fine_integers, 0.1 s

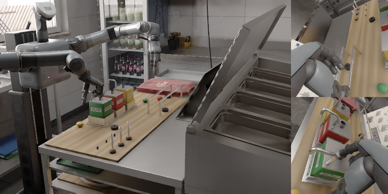R 501 -193 148, -2 -8 -100, 36 93 -8, 59, tips 16 -5 124, 28 97 125, 6 44 75, -13 40 67. L 622 254 242, -1 0 -100, -57 82 0, 36, tips 17 -21 124, 26 -73 124, 6 -73 124, -13 -40 67. Base. Camera 1389 -1451 649, -41 86 -31, 90 43 -2
50139,-19299,14834,-5776,-30783,1269,5897,1641,-497,12371,2821,9748,12500,560,4352,7496,-1312,4045,6665,62219,25434,24170,9286,-29959,-25,3562,1680,-2074,12373,2588,-7268,12426,560,-7302,12443,-1310,-4020,6675,0,0,0

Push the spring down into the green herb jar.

50098,-19475,13426,-5735,-30667,1787,5815,1657,-538,12369,2825,9491,12504,560,4408,7434,-1318,4019,6641,62429,25398,24072,9279,-29941,-39,3589,1691,-2084,12375,2589,-7306,12474,560,-7342,12461,-1315,-4036,6657,0,0,1
